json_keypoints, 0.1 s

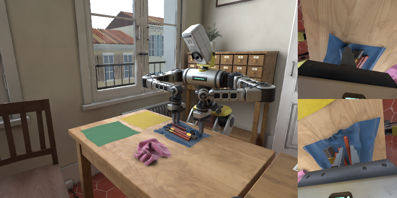R 369 2 778, 0 0 -100, -98 20 0, 19. L 392 197 782, 0 0 -100, 100 -3 0, 0. Base. Camera 1269 690 1210, -67 -70 -24, -72 69 -1
{"right": {"points": [368.6, 1.8, 897.9, 388.3, -1.8, 778.0, 349.9, 6.2, 777.8]}, "left": {"points": [392.5, 197.4, 902.4, 402.3, 196.5, 782.4, 382.4, 197.1, 782.4]}, "base": [0.0, 0.0, 0.000]}

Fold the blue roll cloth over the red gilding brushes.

{"right": {"points": [368.6, 1.8, 895.4, 388.3, -1.8, 775.5, 349.9, 6.2, 775.3]}, "left": {"points": [392.4, 197.4, 899.9, 402.3, 196.5, 779.9, 382.3, 197.1, 780.0]}, "base": [0.2, 0.0, 0.000]}
